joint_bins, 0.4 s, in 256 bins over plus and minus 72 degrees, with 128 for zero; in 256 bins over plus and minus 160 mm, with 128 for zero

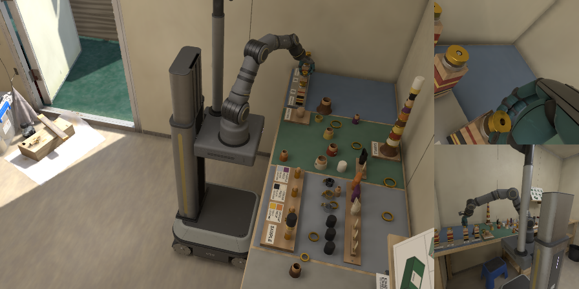R joints -70 26 -4 87 -35 48 69, 328 454 141, -1 0 -100, 95 30 -1, 22, tips 11 20 104, 20 55 105, 5 54 105. Torso joints 459. Base. Camera 313 -1332 1318, -17 69 -70, 97 25 1

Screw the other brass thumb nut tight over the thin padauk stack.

122 160 120 78 141 187 173 20 128 128 128 128 128 128 128 128 128 128 128 128 128
